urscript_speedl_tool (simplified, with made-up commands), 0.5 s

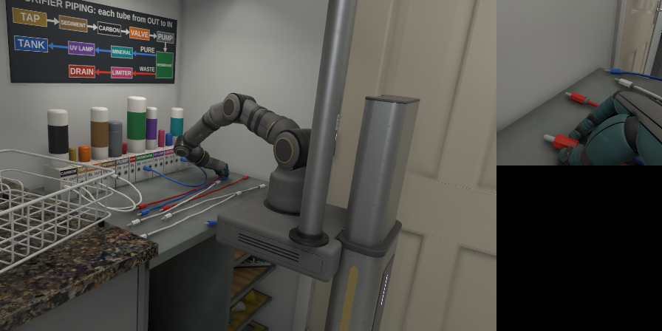R -62 434 1468, 21 71 67, 95 -1 -30, 4, tips 13 27 105, 13 51 106, 5 36 63. Base. Camera 447, 2 26 97, 100 -9 0

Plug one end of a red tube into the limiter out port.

speedl(in_tool([0.044, -0.063, -0.104, 0.45, -0.04, -0.48]), a=5)
rq_move(255)
set_thumb([0.004, 0.026, -0.010])
set_index([0.004, -0.019, -0.010])
set_middle([0.000, 0.000, -0.008])
set_base([0.000, 0.000, 0.000])
